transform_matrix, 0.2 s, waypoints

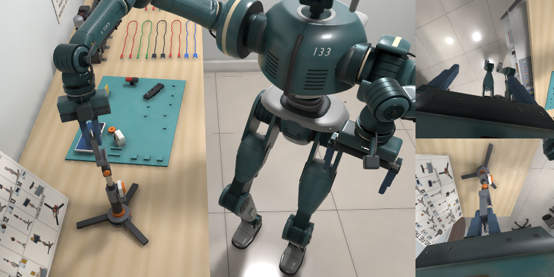R 584 -320 339, 17 20 -96, -75 66 0, 13. L 387 253 372, 0 0 -100, 0 -100 0, 110. Base. Camera 1003 269 1025, -59 -37 -71, -53 85 0
right matrix: -0.640 -0.748 0.174 0.584 -0.722 0.663 0.196 -0.320 -0.263 0.000 -0.965 0.339; gripper: 0.013
left matrix: 1.000 0.001 0.000 0.387 0.001 -1.000 0.000 0.253 0.000 0.000 -1.000 0.372; gripper: 0.110
base: 0.000 0.000 0.000

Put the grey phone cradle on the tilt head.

right matrix: -0.648 -0.743 0.169 0.581 -0.718 0.670 0.190 -0.319 -0.255 0.002 -0.967 0.335; gripper: 0.000
